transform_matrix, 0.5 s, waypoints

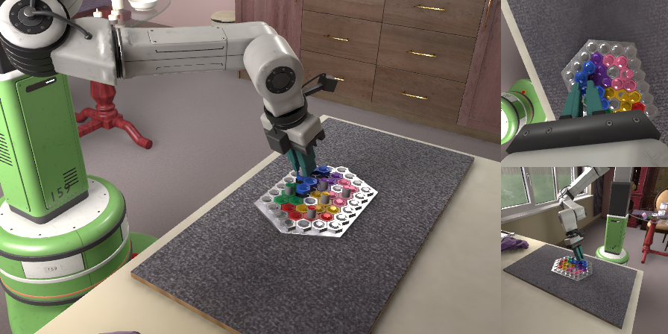R 731 -7 57, 9 38 -92, 97 -23 0, 13. Base. Camera 1069 -722 524, -46 72 -52, 84 54 0
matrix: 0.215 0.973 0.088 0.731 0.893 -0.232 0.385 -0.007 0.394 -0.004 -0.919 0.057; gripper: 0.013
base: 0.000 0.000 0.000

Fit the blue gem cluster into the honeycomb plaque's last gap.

matrix: 0.214 0.973 0.088 0.731 0.894 -0.232 0.384 -0.007 0.394 -0.004 -0.919 0.045; gripper: 0.000
